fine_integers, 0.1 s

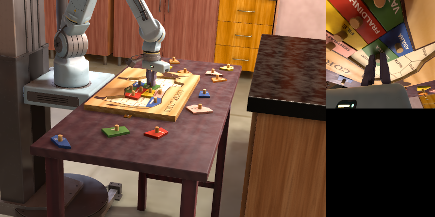R 429 -112 38, 0 0 -100, -90 44 0, 11. Base. Camera 846 -1803 575, -20 92 -35, 97 23 5
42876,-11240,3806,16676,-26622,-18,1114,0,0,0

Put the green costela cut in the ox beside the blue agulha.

42875,-11240,3706,16679,-26620,-14,2614,-1,2,0
